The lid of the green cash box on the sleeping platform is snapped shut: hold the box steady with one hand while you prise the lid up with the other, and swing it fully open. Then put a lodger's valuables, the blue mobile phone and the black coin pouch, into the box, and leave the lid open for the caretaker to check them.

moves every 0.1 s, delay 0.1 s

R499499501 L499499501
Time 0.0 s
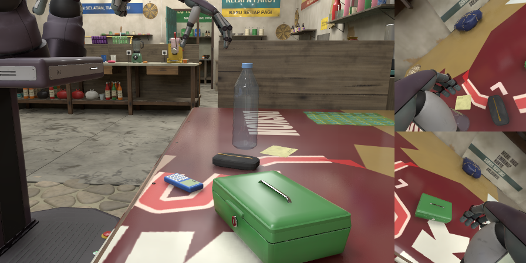C513 R453483392500600500600500492114t515476637i521609641m504609641r487610636l472611618e375380448 L505494523500600500400500508114t515524637i521391641m504391641r487390636l472389618e401393528

R499500501 L499500501
R499503501e501504500 L499503501e500505499
R499507501e500509500 L499508501e500509500
R499513501e500515500 L499514501e500515500
R499518501e500521500 L499519501e500521500
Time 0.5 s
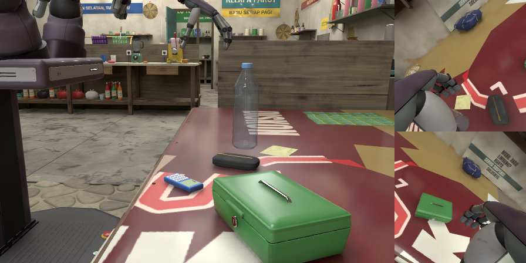C513 R453485392500600500600500492114t515476637i521609641m504609641r487610636l472611618e375381448 L505495523500600500400500508114t515524637i521391641m504391641r487390636l472389618e401394528

R499524501e500525500 L499524501e500526500
R499529501e501529499 L499529501e501529499
R499534501e503530498 L500534501e503531499
R499533502e503530498 L500534502e503531499
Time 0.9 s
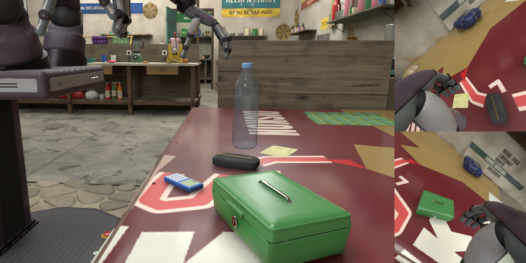C513 R453493392500600500600500492114t515476637i521609641m504609641r487610636l472611618e375388448 L505503523500600500400500508114t515524637i521391641m504391641r487390636l472389618e401401528

R500531502e502530498 L499532501e502530499
R499528501e501529499 L499529501e500529499
R499528501e501529499 L498528501e500529499
R499527501e500529500 L499526501e499529499
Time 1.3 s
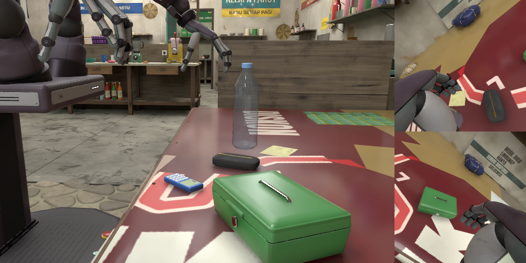C513 R453503392500600500600500492114t515476637i521609641m504609641r487610636l472611618e376397447 L505513523500600500400500508114t515524637i521391641m504391641r487390636l472389618e401410528

R499528501e500529500 L499527501e499529499
R499528501e501529499 L499528501e500530499
R499528501e501529499 L499528501e500529500
R499527501e500529500 L499528501e500529500
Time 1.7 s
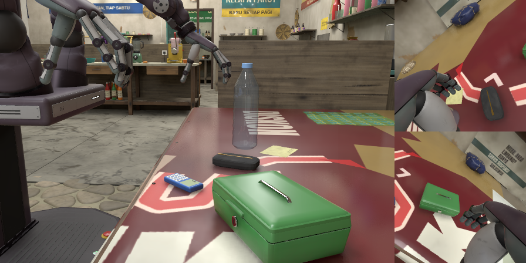C513 R453513392500600500600500492114t515476637i521609641m504609641r487610636l472611618e376408447 L505523523500600500400500508114t515524637i521391641m504391641r487390636l472389618e401422528

R499528501e500529500 L499528501e500529500
R499527501e500529500 L499528501e500529500
R499527501e500529500 L499527501e500529500
R499528501e501529500 L500528500e500530499
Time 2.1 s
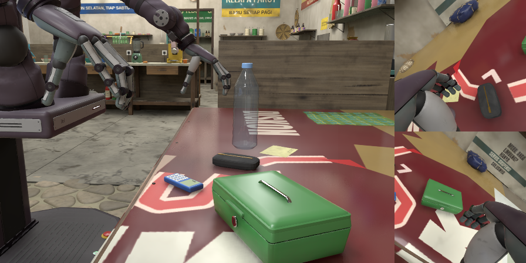C513 R453521392500600500600500492114t515476637i521609641m504609641r487610636l472611618e376415447 L505531523500600500400500508114t515524637i521391641m504391641r487390636l472389618e401428528

R499527501e500529500 L500528501e500530499
R500528501e501529500 L500529501e500530499
R500528501e501530499 L499529501e500530500
R499529501e501530499 L499529501e500530500
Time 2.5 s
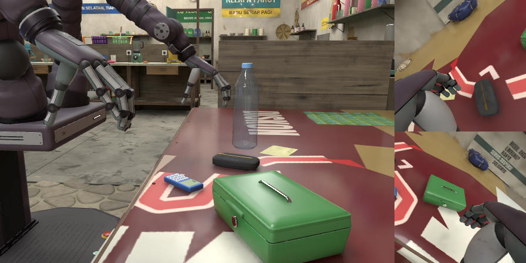C513 R453531392500600500600500492114t515476637i521609641m504609641r487610636l472611618e376426447 L505541523500600500400500508114t515524637i521391641m504391641r487390636l472389618e401440528

R499529501e500530499 L499529501e500530500
R499528501e500530500 L499528501e500530500
R499528501e500530500 L499529501e500530500
R499528501e500530500 L499529501e500530499
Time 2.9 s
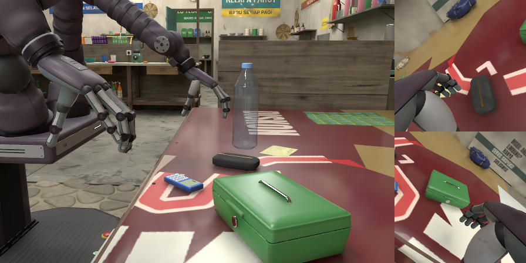C513 R453541392500600500600500492114t515476637i521609641m504609641r487610636l472611618e376436447 L505551523500600500400500508114t515524637i521391641m504391640r487390636l472389618e401449528

R499528501e500529500 L499528500e500530499
R499527501e500529500 L499528500e500529499
R500526501e500529500 L500526500e500529500
R500526501e500529500 L500527501e499529500
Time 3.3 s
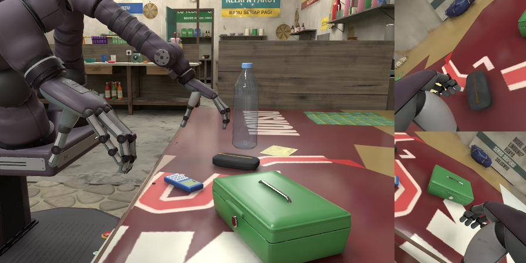C513 R453548392500600500600500492114t515476637i521609641m504609641r487610636l472611618e376443447 L505558523500600500400500508114t515524637i521391641m504391641r487390636l472389618e401456528

R500525500e499529501 L500525501e499529500
R499521500e498528502 L499522501e497527500
R499516500e498522501 L499516501e497522500
R499510501e499515501 L499511501e498515500
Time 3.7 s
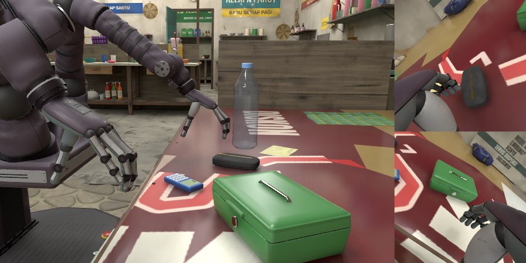C513 R453556392500600500600500492114t515476637i521609641m504609641r487610636l472611618e375451448 L505566523500600500400500508114t515524637i521391641m504391641r487390636l472389618e401465528

hold
hold
hold
hold
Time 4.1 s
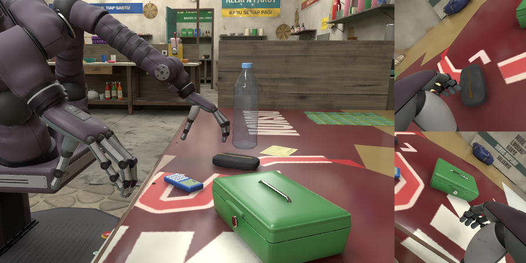C513 R453558392500600500600500492114t515476637i521609641m504609641r487610636l472611618e375455448 L505568523500600500400500508114t515524637i521391641m504391641r487390636l472389618e400468528

R508500501500499497500t500507502i500492500m500492500r500492500l501494503 L505499492498501499500t500493502i500508500m500508500r500508500l501506503
R517499501500498493500t500511502i500488500m500488500r500488500l501490503 L511498482495502499500t500489502i500512500m500512500r500512500l501510503
R528499502500497489500t500511502i500488500m500488500r500488500l500490502 L518496469492504498500t500489502i500512500m500512500r500512500l500510502
R537498502499496486500t500513500i500488500m500488500r500488500l500489499 L523496460489506498500t500494500i500510500m500510500r500510500l500510499
R545498503499495483500t500512500i500488500m500488500r500488500l500490499 L528495452486507498500t500495500i500505500m500505500r500505500l500503499
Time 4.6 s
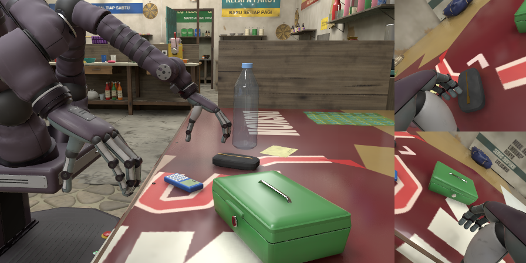C513 R458558392505600500600495493096t515486640i521598641m504598641r488598636l473601622e376456447 L508568519501600496401501510097t515514640i521402641m504402640r487402636l473399622e403468529

R551497502499494481500t500511500i500488500m500488500r500488500l500489499 L532494446485508498500t500495500i500503500m500503500r500503500l500503500
R555498502500494479500t500505500i500499500m500498500r500494500l500494500 L535493442483508498500t500493501i500503500m500502500l500501500
R558498502500494478500t500510500i500495499m500497499r500494500l500494500 L536493440483508498500t499500500i500501500m500501500r500501500
R559498502501494477500t500503500i500495500m500495500l500495500 L537493439483509498500t500501500
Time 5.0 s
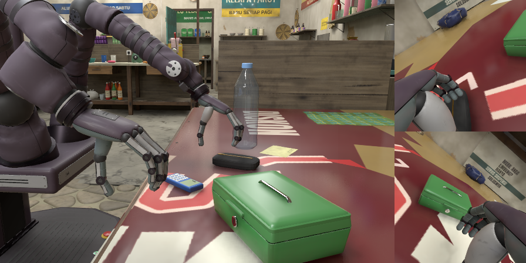C513 R476558393526597500597474500071t515500640i521586641m504586641r488584636l473587620e384461439 L518567499501598480402505519082t515506640i521409641m504408641r488407636l473405621e417471535

R559498502501494477500t500502500i500495500m500495500 L537493439483509498500
R559498502502494477500i500499500m500500501 L537493439482509498500
R557498501502494478500t501514499i500492499m500497499 L537494439482509499500
R553499501502494480500t500501500i500499500m500498500 L537494439482509499500
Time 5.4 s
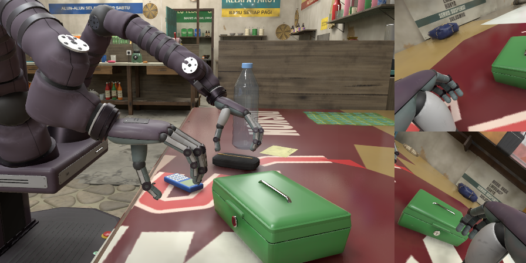C513 R496557393547588504588452506061t515504640i521580640m504582641r488581636l473583620e392469430 L530565479500593464404510527084t515508640i521409641m504408641r488408636l473405621e431479538

R547499501501495482500t500506500i500496500m500496500 L537494440483509500500
R538499501501496485500t499493500i500504501m500500501 L535494444484509500500
R530499502501497488500m500501500 L532495450486507500500
R519499501501498492500i500503500 L526496459489505500500
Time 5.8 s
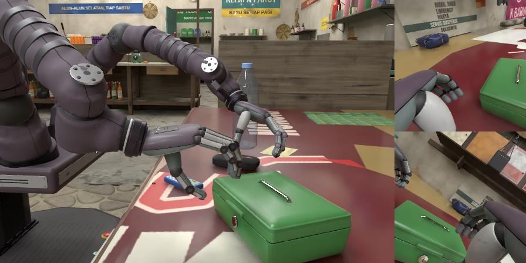C513 R510557393561579507578439510053t515510640i521577640m504578641r488581636l473583620e397476424 L540563461495587451407514534084t515508640i521409641m504408641r488408636l473405621e441491538

L519497468493503500500
R503498500 L511498480
L505498489
hold
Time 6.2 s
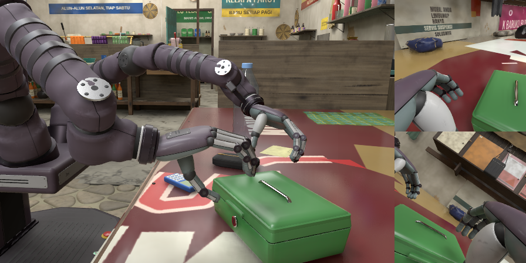C513 R515557393566575509574433511060t515505640i521580640m504580640r488581636l473583620e399480422 L547562449492582443409517537084t515508640i521409641m504408641r488408636l473405621e448509533

L500499499
hold
hold
R499499501
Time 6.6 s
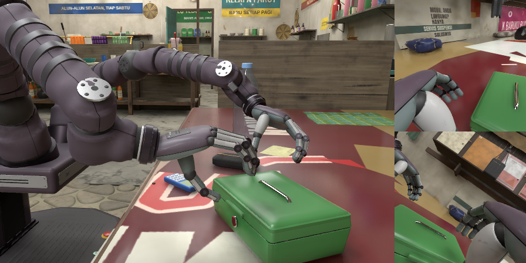C513 R515556393566574509574433510060t515505640i521580640m504580640r488581636l473583620e399480422 L547562448493582443409517537084t515508640i521409641m504408641r488408636l473405621e448510533

hold
R499498502 L498498502
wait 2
R499498502
hold
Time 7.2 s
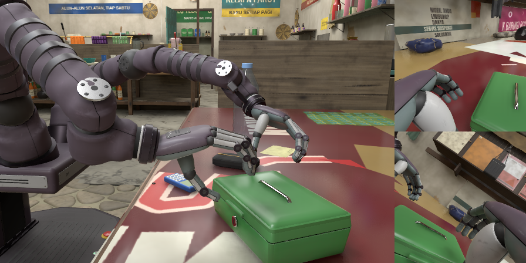C513 R515556394566574509574433510060t515505640i521580640m504580640r488581636l473583620e399480422 L547562448493582443409517536084t515508640i521409641m504408641r488408636l473405621e448509533

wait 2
R501505501 L498507500t500496500i500505500m500505500r500505500l500505500
R503513502 L498517498
R506523502 L497530495i500505500m500505500r500505500l500505500
R508529503 L497537493t500497500i500505500m500505500r500505500l500505500
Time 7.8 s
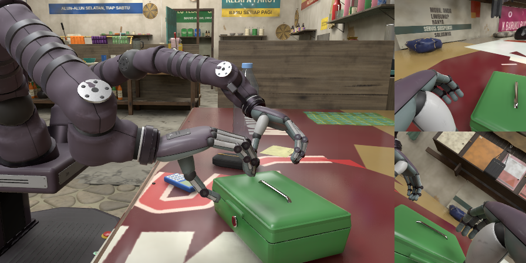C513 R515558394566574509574433511060t515505640i521580640m504580640r488581636l473583620e399480421 L547564448493582443409517537077t515505640i521413641m504412641r488412636l473409621e448510533

R510531504 L497537490t500497500i500505500m500505500r500505500l500505500
R513529505 L497534488t500496500i500505500m500505500r500505500l500505500
R514521506 L497527488t500497500i500505500m500505500r500505500l500505500
R515512507 L497519489t500496500i500505500m500505500r500505500l500505500
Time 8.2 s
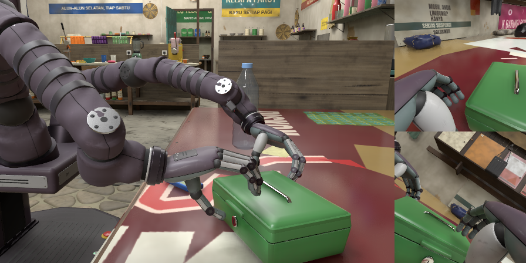C513 R518567395566575509574433510060t515505640i521580640m504580640r488581636l473583620e403486418 L546575445492582443409517537068t515501640i521419641m504418641r488418636l473415621e449517531

R513505506 L497511493t500496500i500505500m500505500r500505500l500505500
R511501505 Lt500496500i500505500m500505500r500505500l500505500
R508499504 Lt500496500i500505500m500505500r500505500l500505500
R506499503 Lt500496500i500505500m500505500r500505500l500505500
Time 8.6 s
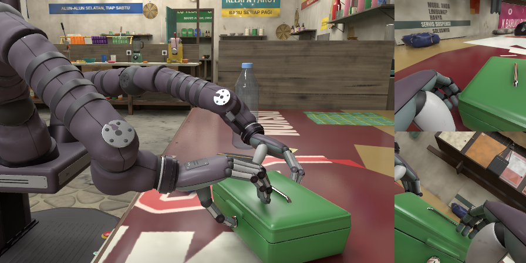C513 R523570396566574509574433511060t515505640i521580640m504580640r488581636l473583620e406490417 L546580442493582443409517537056t515496640i521425641m504425641r488424636l473422621e449522529

R504498502 Lt500495500i500505500m500505500r500505500l500505500
R502498502 Lt500495500i500505500m500505500r500505500l500505500
L499499501t500495500i500501500m500505500r500505500l500505500
R500498501 Lt500496500m500505500r500505500l500505500
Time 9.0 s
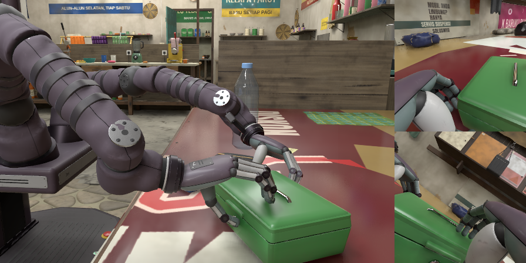C513 R524570397566574509574433510060t515505640i521580640m504580640r488581636l473583620e407490417 L546580442493582443409517536044t515490640i521430641m504431641r488431636l473429621e449523529

Lt500496500m500505500r500505500l500505500
Lt500495500m500505500r500505500l500505500
Lt500495500m500505500r500505500l500505500
Lt500495500m500505500r500505500l500505500
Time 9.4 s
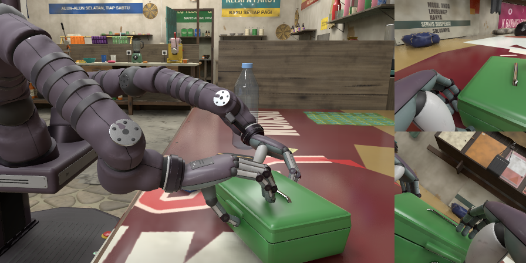C513 R525570397566574509574433510060t515505640i521580640m504580640r488581636l473583620e407490417 L546580442493582443409517536036t515485640i521430641m504438641r488437636l473435621e449523529

Lt500494500m500505500r500505500l500505500
Lt500499500m500505500r500505500l500505500
Lm500505500r500505500l500505500
Lm500505500r500505500l500505500
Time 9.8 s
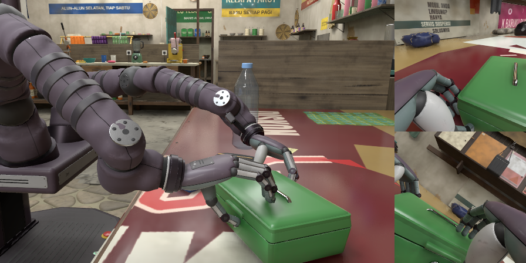C513 R525570397566574509574433510060t515505640i521580640m504580640r488581636l473583620e407490417 L546580442493582443409517537029t515481640i521430641m504445641r488444636l473442621e449523529

Lt500497500m500501500r500502500l500502500
R499496501 Lt500493499i500503499m500501499r500497500l500496500
R500493501
R500489501 Lt501494499m500502499r500498500l500498500
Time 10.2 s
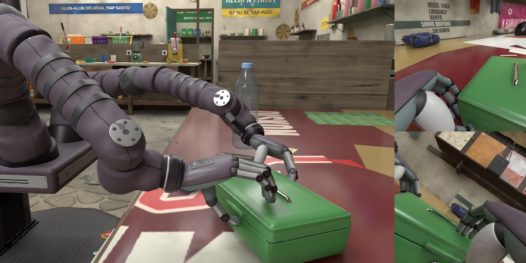C513 R525570397566574509574433510060t515505640i521580640m504580640r488581636l473583620e407490418 L546580442493582443409517537027t514481640i521431641m504446641r488447636l473445621e449523529

R500486501 Li500503500
R500482501
R501477502
R502472502
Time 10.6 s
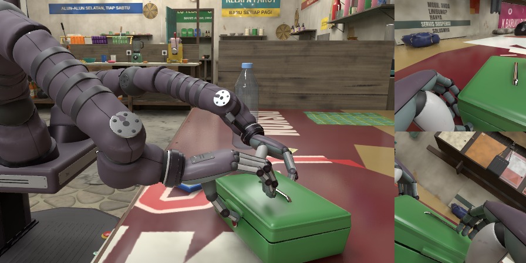C513 R525567397566575509574433510061t515503640i521580640m504580640r488581636l473583620e406488419 L546581442493582443409517537025t514479640i521432641m504447641r488445636l473443621e449523529

R504469503t501502500
R506467504500500501500
R509464505499500502500
R512461506t501503500
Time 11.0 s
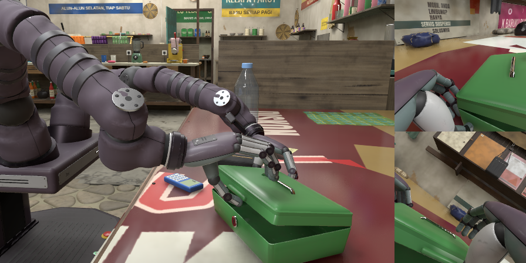C513 R526559398566575509574433511061t515503640i521580640m504580640r488581636l473583620e406484421 L546580442493582443409517537025t514479640i521432641m504447641r488445636l473443621e449523529

R516459507499500503500
R519459508
R522460509500500503500
R523464510t500504499
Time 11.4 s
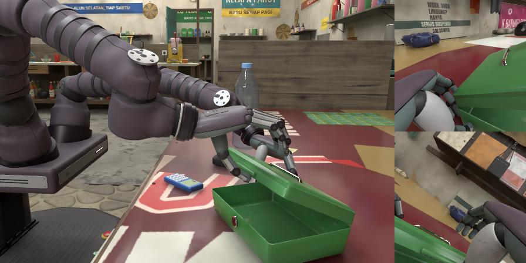C513 R530547399564576509576436511061t515503640i521580640m504580640r488581636l473583620e407479426 L546580442493582443409517537025t514479640i521432641m504447641r488445636l473443621e449523529

R524467511500500502500
R523472510499501502500
R522476510t501502500
R520480509499501502500
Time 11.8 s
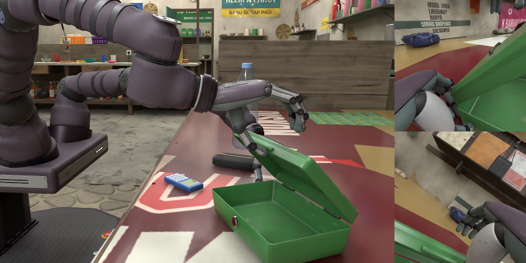C513 R539536402562578509577438511058t515506639i521580640m504580640r488581636l473583620e412477432 L546580442493582443409517537025t514479640i521432641m504447641r488445636l473443621e449523529

R519483508t501500500
R516485507
R513488506t500499500
R509492505
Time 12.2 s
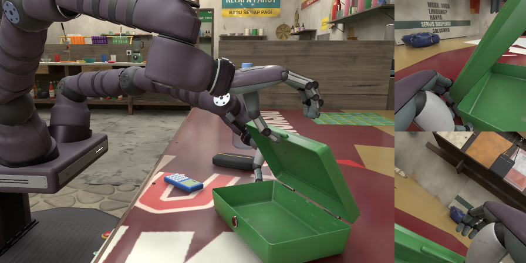C513 R545532404560579508579439511059t515506639i521580640m504580640r488581636l473583620e415478435 L546581442493582443409517537025t514479640i521432641m504447641r488445636l473443621e449523529

Rt500500501
Rt500500501
R500498501
Rt501501500
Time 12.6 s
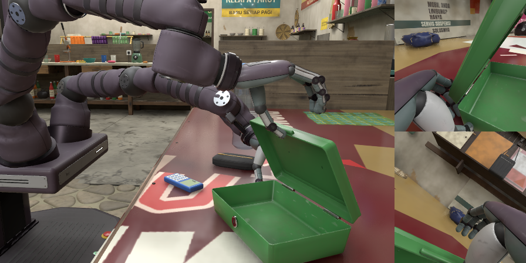C513 R546530405560579508579439511061t515504640i521580640m504580640r488581636l473583620e416478435 L546581442492582443408517536025t514479640i521432641m504447641r488445636l473443621e449523529

hold
Rt501495500i500506500m500506500r500506500l500506500 L499498502t502497499i500502499
R503497502500500501500t501492500i500507500m500507500r500507500l500507500 L502497508t501499500i500501500
R507495504t501492500r500505500 L505495517t500501500i500499500m500499500r500499500l500499500
R513492506 L506490529t500504500i500496500m500496500r500496500l500496500
R519490508500500501500 L504483538501499500500t500511500i500489500m500482500r501489500l500488500e504462522
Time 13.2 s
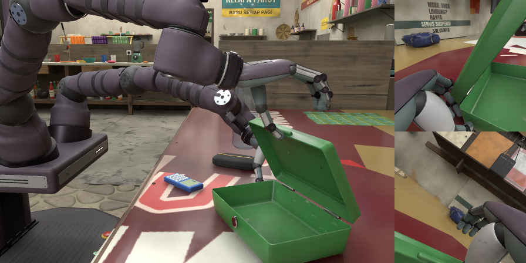C513 R548530405560580508579440511076t515495640i521586640m504586640r488587636l473589620e418478436 L547580445493582443409517537025t515479640i521432641m504447640r488444636l473442621e450520531

R525488510499500501500 L497470544502498500500t500521500i500479500m500476500r500475500l500473500e497445522
R530489512499500502500 L490461548504496499500t500529500i500471500m500466500r500470501l500467501e487433521
R534489514499500502500t500501499 L481461553506495500500t500523500m500476501r500477501l500474500e479427523
R536491515t500502499 L476466558507494500500i500492499m500482499r500484499l500486499
